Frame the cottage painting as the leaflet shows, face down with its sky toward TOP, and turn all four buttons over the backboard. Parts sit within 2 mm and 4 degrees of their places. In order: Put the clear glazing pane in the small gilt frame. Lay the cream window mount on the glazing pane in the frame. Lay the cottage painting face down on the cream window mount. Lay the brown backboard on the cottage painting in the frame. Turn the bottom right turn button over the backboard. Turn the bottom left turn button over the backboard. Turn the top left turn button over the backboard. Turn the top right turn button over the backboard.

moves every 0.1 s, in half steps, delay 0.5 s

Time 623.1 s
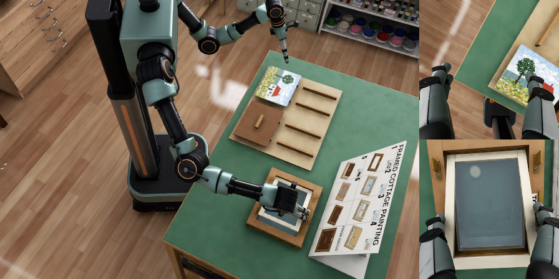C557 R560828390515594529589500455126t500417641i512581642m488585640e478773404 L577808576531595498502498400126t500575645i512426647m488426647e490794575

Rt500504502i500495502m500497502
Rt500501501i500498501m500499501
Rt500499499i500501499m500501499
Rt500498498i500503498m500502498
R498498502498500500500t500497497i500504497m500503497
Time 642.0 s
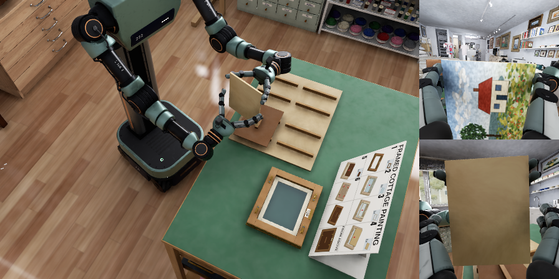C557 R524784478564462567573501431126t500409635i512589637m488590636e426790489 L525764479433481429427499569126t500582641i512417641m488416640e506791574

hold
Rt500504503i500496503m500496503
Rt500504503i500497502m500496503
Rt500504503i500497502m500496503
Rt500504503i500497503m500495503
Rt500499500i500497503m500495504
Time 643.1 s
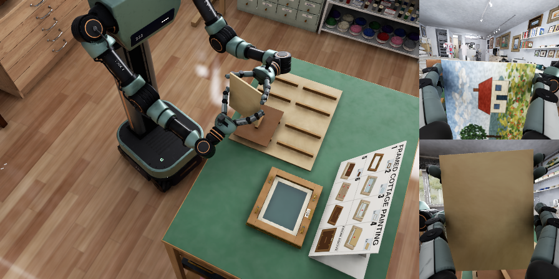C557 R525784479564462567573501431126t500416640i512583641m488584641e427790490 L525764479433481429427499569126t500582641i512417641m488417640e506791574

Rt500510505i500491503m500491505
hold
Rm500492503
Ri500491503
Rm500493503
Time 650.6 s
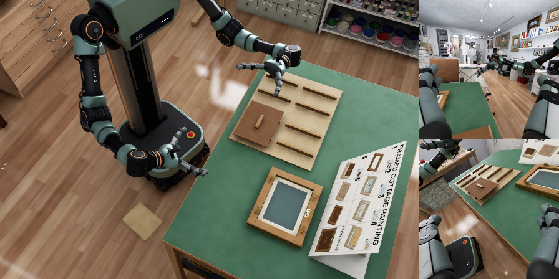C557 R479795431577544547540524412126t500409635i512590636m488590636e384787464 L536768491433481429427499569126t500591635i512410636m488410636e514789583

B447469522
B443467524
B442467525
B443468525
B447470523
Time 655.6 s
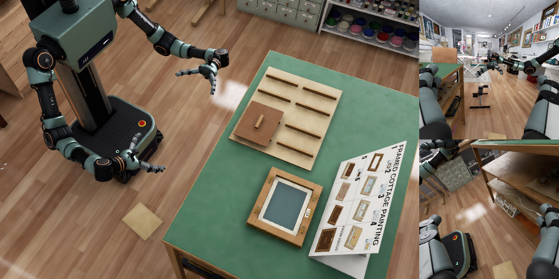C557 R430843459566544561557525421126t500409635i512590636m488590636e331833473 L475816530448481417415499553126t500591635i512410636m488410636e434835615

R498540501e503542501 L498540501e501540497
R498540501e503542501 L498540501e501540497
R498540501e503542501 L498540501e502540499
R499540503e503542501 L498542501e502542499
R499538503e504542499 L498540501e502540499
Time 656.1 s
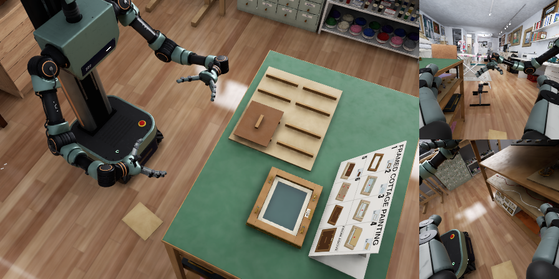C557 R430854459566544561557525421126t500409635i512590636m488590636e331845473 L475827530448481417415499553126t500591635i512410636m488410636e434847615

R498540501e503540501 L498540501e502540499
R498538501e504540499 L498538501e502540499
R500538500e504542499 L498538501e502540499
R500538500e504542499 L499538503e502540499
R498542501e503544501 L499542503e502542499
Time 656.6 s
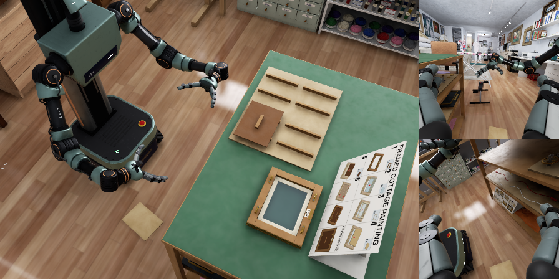C557 R430865459566544561557525421126t500409635i512590636m488590636e331856473 L475839530448481417415499553126t500591635i512410636m488410636e434858614

R498542501e503544501 L498540501e502542499
R498540501e503542501 L498538501e502542499
R498534501e503542501 L498536501e502540499
R499528503e503540498 L498530501e502540499
R499520503e503530498 L498520501e502530499
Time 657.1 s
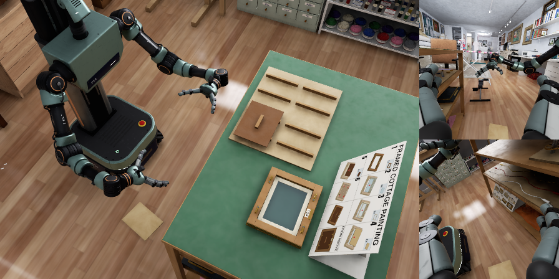C557 R430877459566544561557525421126t500409635i512590636m488590636e331868473 L475850530448481417415499553126t500591635i512410636m488410636e434870614

R498516501e503520501 L499516503e502518499
R498508501e503510501 L499508503e502508499
hold
L498500501
hold
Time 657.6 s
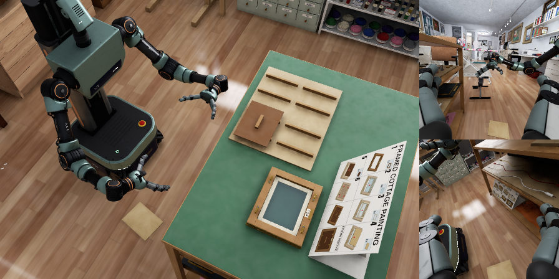C557 R430887459566544561557525421126t500409635i512590636m488590636e331879473 L475860530448481417415499553126t500591635i512410636m488410636e434881614

R500500500
hold
L498500501
R498506501e503508501 L498508501e501506497
R498518501e503522501 L498520501e502520499
R498534501e503536501 L500532500e502534499
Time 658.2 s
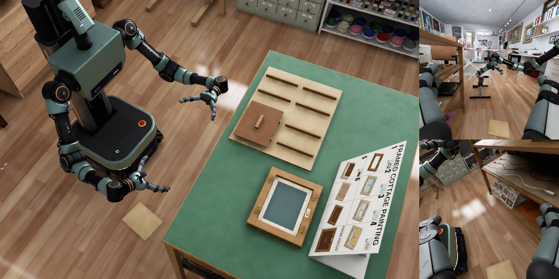C557 R430889459566544561557525421126t500409635i512590636m488590636e331882473 L475862530448481417415499553126t500591635i512410636m488410636e435884615

R498542501e503542501 L500540500e502540499
R498550501e502544503 L498550501e499542498
R499550503e502544503 L498550501e499542498
R501544502e504542502 L499544503e502540499
R500540500e503542501 L499540503e502540499
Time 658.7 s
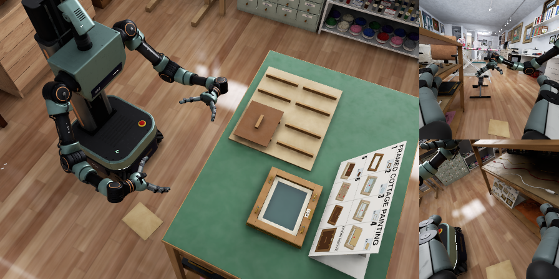C557 R430892459566544561557525421126t500409635i512590636m488590636e331884473 L474865530448481417415499553126t500591635i512410636m488410636e435886615

R498540501e503542501 L498540501e502540499
R498536501e502540499 L498538501e502540499
R498536501e503540501 L498536501e502540499
R500538500e503542501 L500538500e502540499
R500540500e503542501 L500540500e502540499
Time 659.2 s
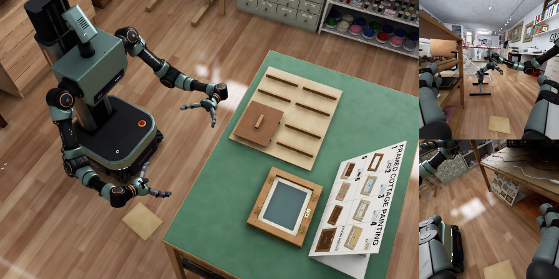C557 R430905459566544561557525421126t500409635i512590636m488590636e331895473 L475878530448481417415499553126t500591635i512410636m488410636e434897614

R498542501e503542501 L498542501e502542499
R498540501e501542502 L498540501e500540500
R498538501e503540501 L498538501e502540499
R500536500e503540501 L499536503e502540499
R500530500e503540498 L499530503e502538499
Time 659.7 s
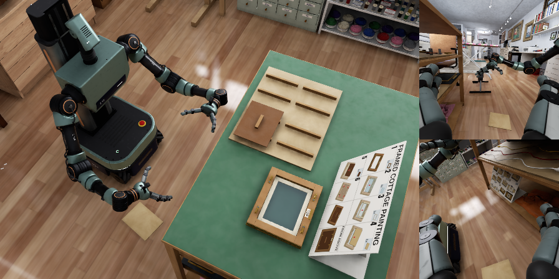C557 R430915459566544561557525421126t500409635i512590636m488590636e331907473 L475888530448481417415499553126t500591635i512410636m488410636e434908614

R498520501e503532498 L500520500e503532498
hold
L498500501
hold
hold
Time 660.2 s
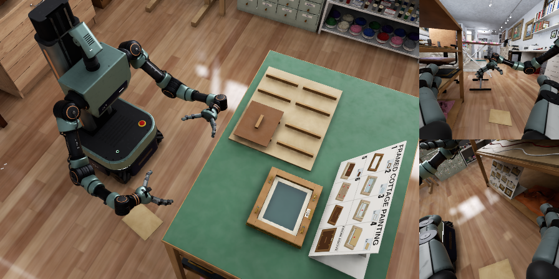C557 R430927459566544561557525421126t500409635i512590636m488590636e331918473 L474900530448481417415499553126t500591635i512410636m488410636e434920614

hold
R491516501498506504500t500502502i500497502m500498502
R482534502497514507500t500499500m500498501
R474550500497522509500t500503502i500495503m500495503
R470560498494526513500t500501500i500499501m500498501
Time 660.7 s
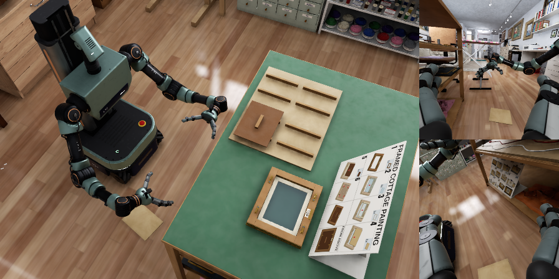C557 R430929459566544561557525421126t500409635i512590636m488590636e331922472 L474902530448481417415499553126t500591635i512410636m488410636e435924614

R466568499494528516500t500503502i500497501m500497502
R464570500494530516500t500499500i500499500m500501500
R464572500494530516500t500502501i500497501m500498501
R464572500494530516500t500499500i500502499m500502499
R462576501495532518500t500499500m500501499
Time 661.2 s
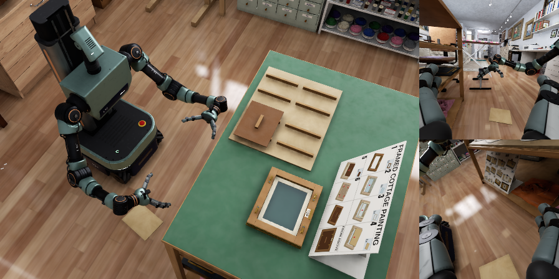C557 R427936459569548554548526416126t500410636i512587638m488587638e324924474 L475903530448481417415499553126t500591635i512410636m488410636e435924614

R464574500494532516500t500499500
R464576500492532517500
R464572500492530517500
R464572500494530516500
R464574500495532518500
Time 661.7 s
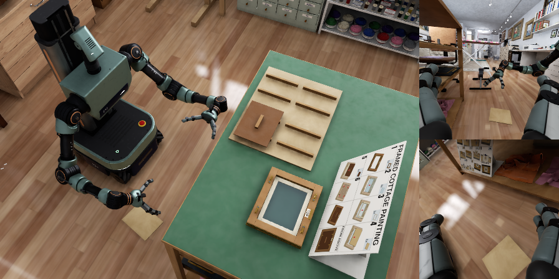C557 R417956458572561531519526405126t500412637i512585639m488586639e307928481 L475903530448481417415499553126t500591635i512410636m488410636e435924614

R466576499493532519500
R466574499492530517500
R464574500494530516500
R464574500494532516500
R467574500492532517500
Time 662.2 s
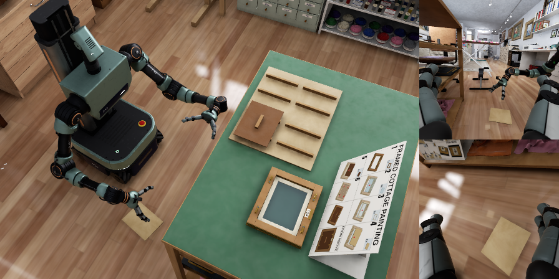C557 R407977458567573507487521403126t500411637i512587638m488587638e298932492 L475903530448481417415499553126t500591635i512410636m488410636e435924614

R468570499492530517500
R473562499494526516500
R476552499496522512500
R483540499497518509500
R486530500497514507500
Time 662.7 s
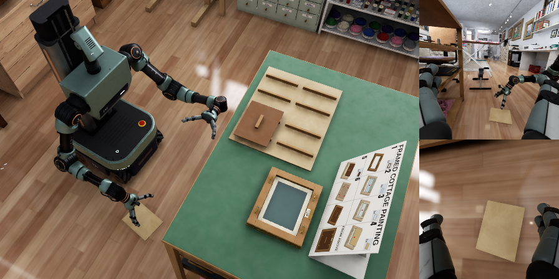C557 R398998457554583485457512411126t500411637i512587638m488587638e298937506 L475903530448481417415499553126t500591635i512410636m488410636e435924614

R493514500
R497504499498502501500
hold
hold
hold
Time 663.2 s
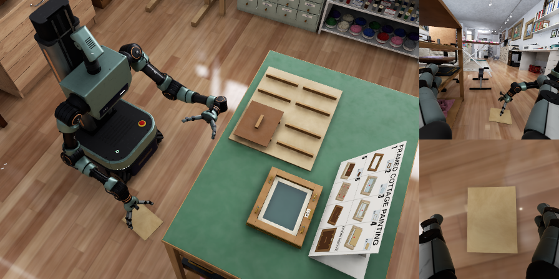C557 R390999457538588471437502422126t500411637i512587638m488587638e304940515 L475903530448481417415499553126t500591635i512410636m488410636e435924614

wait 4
R502498499
hold
hold
hold
R500498500493480507500
R500498500483458514500
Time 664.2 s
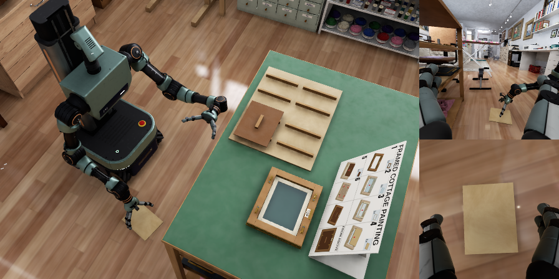C557 R389999456536588469435500424126t500411637i512587638m488587638e305941516 L475903530448481417415499553126t500591635i512410636m488410636e435924614

R499498498474438522500
R498498501467422526500
R500498500463410531500
R500498500462406533500
R500498500462402533500
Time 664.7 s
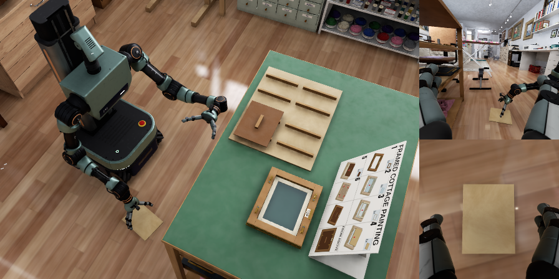C557 R390999456536588469443495418126t500411637i512587638m488587638e305941516 L475903530448481417415499553126t500591635i512410636m488410636e435924614

R500498500462404533500
R500498500460402534500
R500498500462404533500
R500500500462402533500
R500500500459402532500
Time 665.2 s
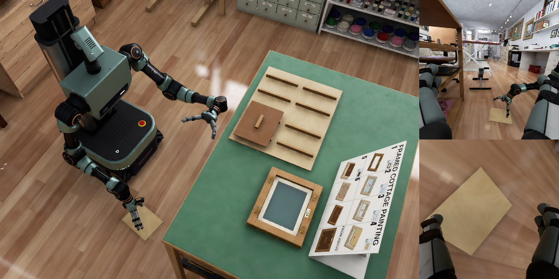C557 R390999456535588469520461410126t500411637i512587638m488587638e305941516 L475903530448481417415499553126t500591635i512410636m488410636e435924614

R500498500459402532500
R498498501462406533500
R500498500463410531500
R500498500464414529500
R500498500472432523500
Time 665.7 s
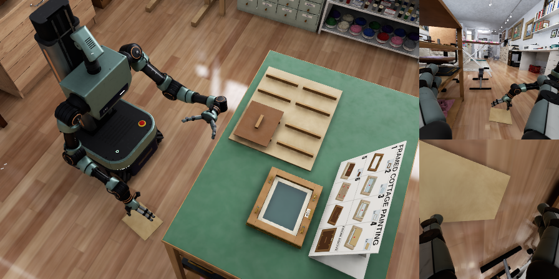C557 R390999456536588470589458481126t500411637i512587638m488587638e305941516 L475903530448481417415499553126t500591635i512410636m488410636e435924614

R500500500482454517500
R500504500494476513500
R498510501506492513500
R499516503512498514500
R501520502514500517500
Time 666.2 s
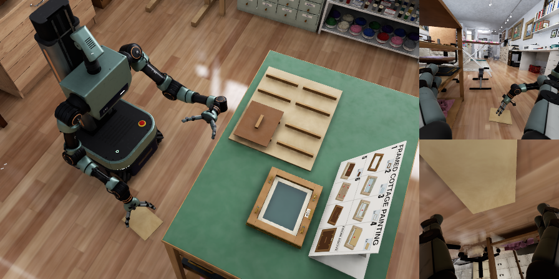C557 R389999456536588469576492564126t500411637i512587638m488587638e305941516 L475903530448481417415499553126t500591635i512410636m488410636e435924614

R501524502518500520500
R501526502520500523500
R499528503521500525500
R499526503520500523500
R501524502516500521500
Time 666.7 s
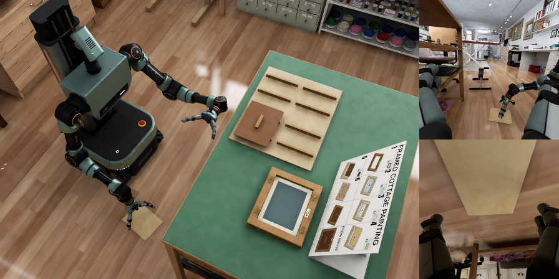C557 R389999457528593476565500576126t500411637i512587638m488587638e309941514 L475903530448481417415499553126t500591635i512410636m488410636e435924614

R501524502514500517500
R499526503510500512500
R499530503507500507500
R500528500
R502520499
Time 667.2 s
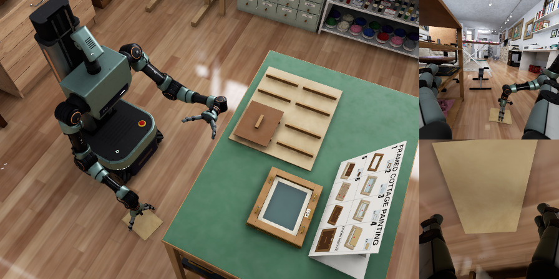C557 R389999457509599493565500576126t500411637i512587638m488587638e323941507 L475903530448481417415499553126t500591635i512410636m488410636e435924614

R500508500
hold
hold
hold
hold
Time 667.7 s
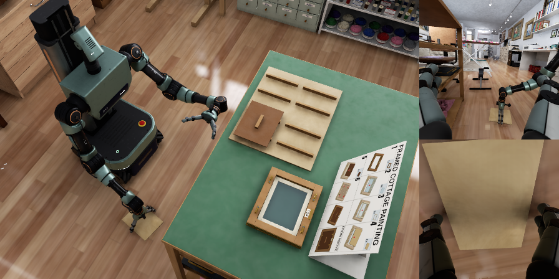C557 R389999458501600500565499576126t500411637i512587638m488587638e334938502 L475903530448481417415499553126t500591635i512410636m488410636e435924614

hold
hold
R497502499
R494504499
hold
R497500499
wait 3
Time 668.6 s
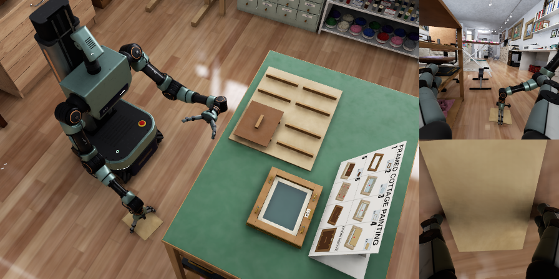C557 R389999458501600500565499576126t500411637i512587638m488587638e335938502 L475903530448481417415499553126t500591635i512410636m488410636e435924614

Rt500507505i500496503m500496503
hold
Rt500508505i500496503m500496503
Rt500509505i500495503m500495503
R499502503i500495503m500495503
R499502503t500508504i500495503m500495503
R499502503i500495503m500499500
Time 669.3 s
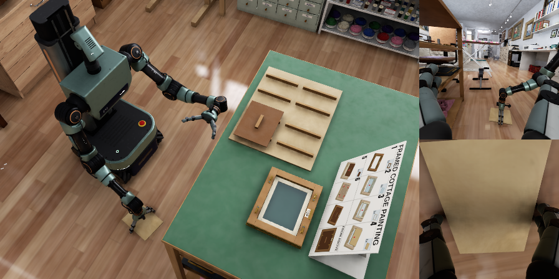C557 R388999458501600500565499576126t500412638i512586639m488586639e334938502 L475903530448481417415499553126t500591635i512410636m488410636e435924614

R499502503i500494504
Ri500499501
R499500503t500502501i500497501m500501500
Rt500505502i500494502m500498501
Rt500509504i500491504m500495503
Rt500512505i500491504m500493503
Ri500491504
Rm500495502
Rm500496502
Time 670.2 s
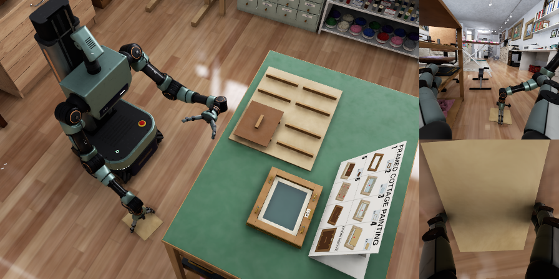C557 R388999458501600500565500576126t500417641i512582642m488583641e334938502 L475903530448481417415499553126t500591635i512410636m488410636e435924614

Rt500510504
hold
R498500501
hold
R499500503501500502500
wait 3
R498504501
R498508501
R498510501
R498512501
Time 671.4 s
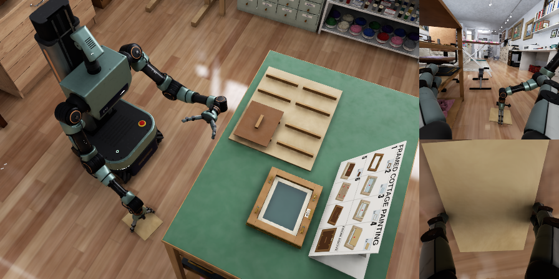C557 R388999458500600500565500576126t500419642i512581643m488581642e334938502 L475903530448481417415499553126t500591635i512410636m488410636e435924614

hold
hold
hold
hold
hold
hold
